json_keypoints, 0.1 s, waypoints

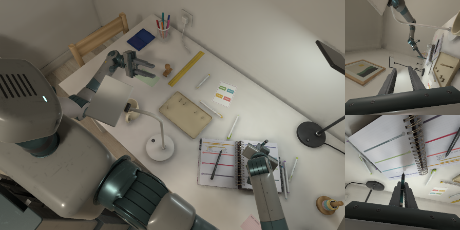R 545 -502 112, 64 -3 -77, 5 100 -1, 12. L 583 106 193, -1 -96 29, -39 -26 -88, 40. Base. Camera 61 -329 1120, 37 22 -90, 53 -85 1
{"right": {"points": [467.6, -497.9, 203.5, 544.0, -518.0, 111.8, 545.5, -486.2, 111.6]}, "left": {"points": [584.2, 221.3, 158.5, 570.9, 98.6, 166.8, 594.5, 114.4, 219.8]}, "base": [0.0, 0.0, 0.000]}

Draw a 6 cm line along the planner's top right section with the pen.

{"right": {"points": [468.1, -495.9, 216.4, 544.1, -511.7, 124.3, 544.3, -491.4, 123.3]}, "left": {"points": [584.3, 221.4, 158.3, 571.0, 98.7, 166.7, 594.6, 114.5, 219.8]}, "base": [-0.2, 0.2, 0.000]}
